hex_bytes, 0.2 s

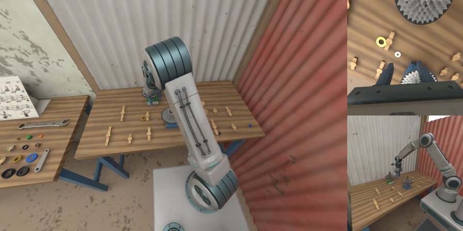R -114 572 558, 0 100 0, 78 0 63, 54. Base. Head -7 52. Camera 732, 0 79 61, 100 0 0

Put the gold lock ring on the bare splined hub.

9197268AA7F680E65781E800800800800800
